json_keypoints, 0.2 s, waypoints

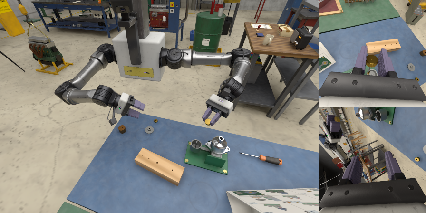R 465 138 292, -14 86 -49, 8 -49 -87, 52. L 477 451 317, 75 -48 -45, -54 -84 -2, 26. Base. Camera 921 356 787, -70 -18 -69, -23 97 -2
{"right": {"points": [481.6, 34.7, 351.5, 461.6, 155.1, 323.6, 467.5, 120.2, 261.1]}, "left": {"points": [386.7, 508.1, 371.2, 464.8, 431.4, 316.8, 489.7, 469.8, 317.7]}, "base": [0.0, 0.0, 0.000]}

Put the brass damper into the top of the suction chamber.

{"right": {"points": [481.6, 34.5, 351.4, 461.6, 154.9, 323.4, 467.6, 119.9, 260.9]}, "left": {"points": [372.1, 550.4, 353.1, 457.1, 472.2, 315.4, 478.0, 503.9, 315.8]}}
